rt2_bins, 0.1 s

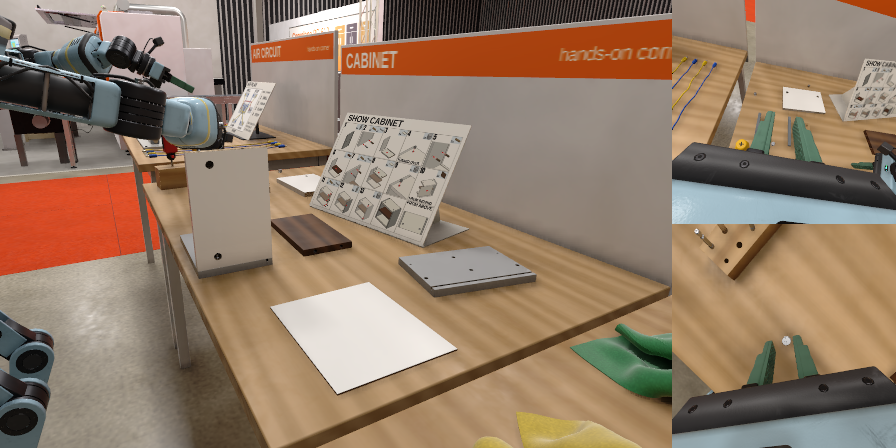R 594 80 815, 19 28 -94, 83 -55 0, 26. L 595 393 1086, 87 -7 -50, -9 -100 -1, 26. Base. Camera 311 -1097 1139, 46 83 -33, 88 -48 1

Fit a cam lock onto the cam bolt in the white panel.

0 130 129 122 128 129 135 195 128 128 128 128 128 128 194 128 128 128
